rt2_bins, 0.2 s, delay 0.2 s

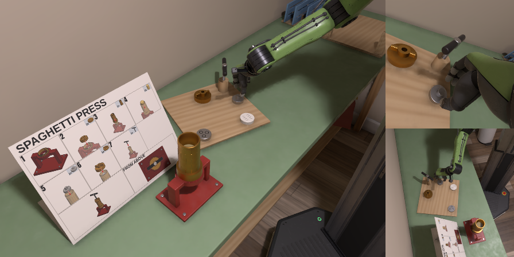R 246 -495 72, -1 -2 -100, -18 -98 2, 38, tips 15 21 125, 24 73 125, 6 74 125, -10 40 66. Base. Camera 756 366 796, -25 -68 -68, -94 35 -1

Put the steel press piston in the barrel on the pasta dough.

0 128 128 122 129 129 121 154 128 128 128 128 128 128 128 128 128 128 128 128 128 128 128
